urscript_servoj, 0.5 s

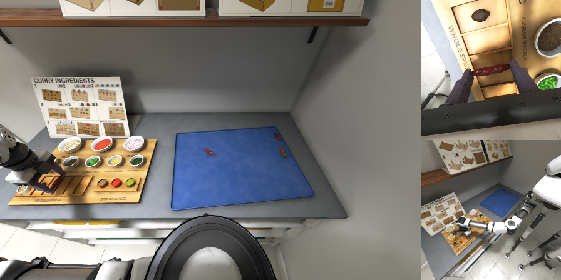R joints -97 93 94 65 86 89 121, 513 581 68, -1 0 -100, 100 2 -1, 63. Torso joints 662. Base. Head 0 48. Camera 248 0 592, 67 0 -74, 0 -100 0
servoj([-1.6978, 1.6264, 1.6331, 1.1396, 1.4945, 1.5465, 2.1106])
rq_move(108)
set_torso([0.662])
set_base([0.000, 0.000, 0.0000])
set_head([-0.0004, 0.8368])

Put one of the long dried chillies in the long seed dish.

servoj([-1.6921, 1.5970, 1.6527, 1.1355, 1.5135, 1.5155, 2.1172])
rq_move(112)
set_head([-0.0023, 0.8367])
